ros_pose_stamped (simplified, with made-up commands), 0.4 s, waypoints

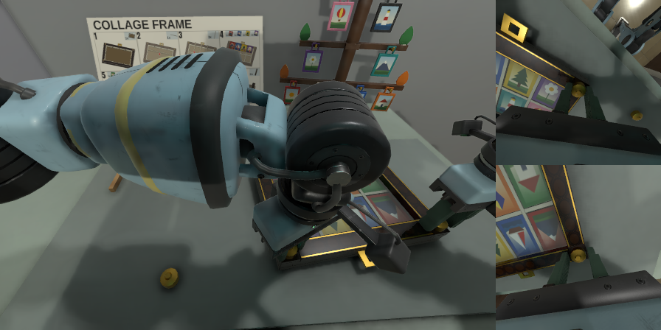R 391 -357 63, 1 0 -100, 3 -100 0, 35. L 377 -88 64, 0 1 -100, -38 92 1, 24. Base. Camera 252 -9 371, 71 -8 -70, -11 -99 0
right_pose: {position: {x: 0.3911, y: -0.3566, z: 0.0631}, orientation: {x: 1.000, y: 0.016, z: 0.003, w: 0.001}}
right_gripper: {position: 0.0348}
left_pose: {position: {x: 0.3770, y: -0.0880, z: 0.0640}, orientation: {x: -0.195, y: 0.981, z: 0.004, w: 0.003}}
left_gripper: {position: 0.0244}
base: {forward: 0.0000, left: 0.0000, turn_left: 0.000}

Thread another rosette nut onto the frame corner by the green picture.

right_pose: {position: {x: 0.3908, y: -0.3566, z: 0.0713}, orientation: {x: 1.000, y: 0.016, z: 0.003, w: 0.001}}
left_pose: {position: {x: 0.3770, y: -0.0872, z: 0.0702}, orientation: {x: -0.191, y: 0.982, z: 0.004, w: 0.002}}
left_gripper: {position: 0.0394}
